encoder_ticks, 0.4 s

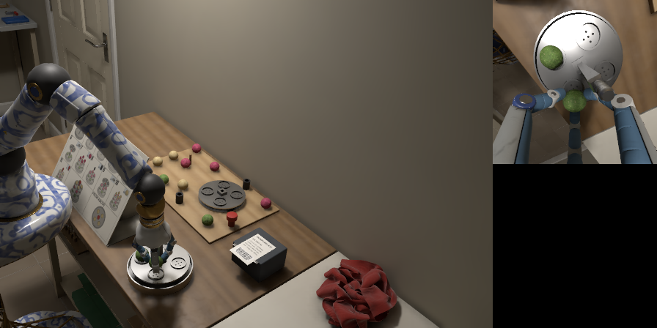R joints 66 33 3 101 6 46 -8, 287 -413 952, 9 4 -100, 51 -86 1, 32, tips 0 -24 146, 21 12 146, -20 12 146. Torso joints 577. Base. Camera -181 -1222 1861, 58 62 -53, 77 -64 9
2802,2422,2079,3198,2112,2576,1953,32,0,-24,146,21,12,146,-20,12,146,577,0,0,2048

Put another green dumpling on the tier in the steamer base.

2802,2458,2078,3206,2115,2533,1946,16,0,-21,145,17,10,145,-16,9,145,577,0,0,2048
